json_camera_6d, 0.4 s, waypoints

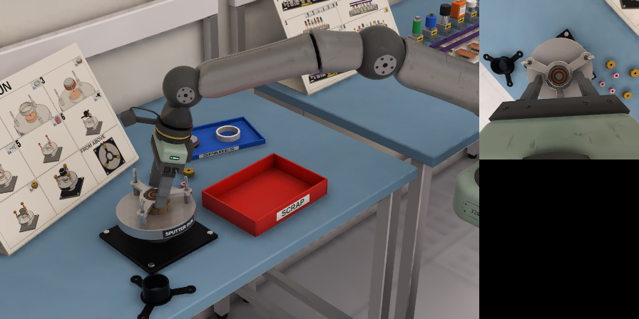R -158 61 1540, -26 86 44, -23 -50 84, 69. Base. Camera 1810, -2 -86 -51
{"arm": {"position": [-0.158, 0.061, 1.540], "rotation": [-0.940, -0.113, -0.323, -0.227, -0.498, 0.837], "gripper": 0.069}, "base": [0.000, 0.000, 0.000]}

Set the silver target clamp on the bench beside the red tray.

{"arm": {"position": [-0.158, 0.058, 1.539], "rotation": [-0.940, -0.113, -0.323, -0.227, -0.498, 0.837], "gripper": 0.048}, "base": [0.000, 0.000, 0.000]}
